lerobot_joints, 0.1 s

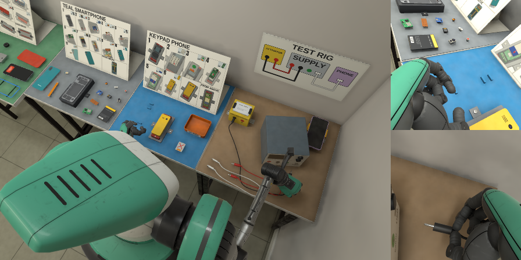R joints -6 13 12 112 -16 -92 99, 388 -430 850, 34 6 -94, -21 -97 -13, 0, tips 17 37 107, 19 52 108, 6 45 64, -10 43 57, -22 42 52. L joints -29 33 -14 134 -28 -70 136, 373 258 899, 70 -26 -66, -22 -96 14, 13, tips 17 -27 106, 18 -67 108, 6 -43 75, -10 -40 66, -22 -39 60. Torso joints 343. Base. Camera -40 -230 1988, 40 20 -89, 38 -92 -4
{"right_j1.pos": -6.1, "right_j2.pos": 13.4, "right_j3.pos": 11.9, "right_j4.pos": 111.7, "right_j5.pos": -15.9, "right_j6.pos": -91.7, "right_j7.pos": 98.5, "right_grip.pos": 0, "right_thumb_x.pos": 17.3, "right_thumb_y.pos": 36.9, "right_thumb_z.pos": 106.6, "right_index_x.pos": 19.4, "right_index_y.pos": 52.4, "right_index_z.pos": 107.9, "right_middle_x.pos": 6.4, "right_middle_y.pos": 45.0, "right_middle_z.pos": 64.1, "right_ring_x.pos": -10.0, "right_ring_y.pos": 42.5, "right_ring_z.pos": 56.8, "right_little_x.pos": -21.9, "right_little_y.pos": 41.7, "right_little_z.pos": 51.8, "left_j1.pos": -28.6, "left_j2.pos": 33.0, "left_j3.pos": -14.2, "left_j4.pos": 134.5, "left_j5.pos": -27.9, "left_j6.pos": -69.6, "left_j7.pos": 136.2, "left_grip.pos": 13, "left_thumb_x.pos": 17.4, "left_thumb_y.pos": -27.4, "left_thumb_z.pos": 106.5, "left_index_x.pos": 17.6, "left_index_y.pos": -66.6, "left_index_z.pos": 107.8, "left_middle_x.pos": 5.8, "left_middle_y.pos": -43.2, "left_middle_z.pos": 74.5, "left_ring_x.pos": -10.2, "left_ring_y.pos": -40.1, "left_ring_z.pos": 65.9, "left_little_x.pos": -21.7, "left_little_y.pos": -38.7, "left_little_z.pos": 59.7, "t1.pos": 342.9, "forward.pos": 0.0, "left.pos": 0.0, "turn_left.pos": 0.0}

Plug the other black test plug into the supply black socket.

{"right_j1.pos": -9.1, "right_j2.pos": 15.4, "right_j3.pos": 11.9, "right_j4.pos": 114.3, "right_j5.pos": -10.5, "right_j6.pos": -88.9, "right_j7.pos": 91.8, "right_grip.pos": 0, "right_thumb_x.pos": 18.2, "right_thumb_y.pos": 40.1, "right_thumb_z.pos": 105.4, "right_index_x.pos": 20.1, "right_index_y.pos": 49.5, "right_index_z.pos": 106.6, "right_middle_x.pos": 6.4, "right_middle_y.pos": 44.8, "right_middle_z.pos": 65.5, "right_ring_x.pos": -10.0, "right_ring_y.pos": 42.3, "right_ring_z.pos": 58.2, "right_little_x.pos": -20.9, "right_little_y.pos": 40.6, "right_little_z.pos": 53.0, "left_j1.pos": -29.3, "left_j2.pos": 37.5, "left_j3.pos": -16.6, "left_j4.pos": 135.8, "left_j5.pos": -25.9, "left_j6.pos": -64.1, "left_j7.pos": 133.7, "left_grip.pos": 14, "left_thumb_x.pos": 17.4, "left_thumb_y.pos": -27.3, "left_thumb_z.pos": 106.5, "left_index_x.pos": 17.6, "left_index_y.pos": -66.2, "left_index_z.pos": 107.6, "left_middle_x.pos": 5.7, "left_middle_y.pos": -43.4, "left_middle_z.pos": 74.8, "left_ring_x.pos": -10.3, "left_ring_y.pos": -40.1, "left_ring_z.pos": 65.4, "left_little_x.pos": -21.4, "left_little_y.pos": -38.7, "left_little_z.pos": 59.7, "t1.pos": 343.2, "forward.pos": 0.0, "left.pos": 0.0, "turn_left.pos": 0.0}
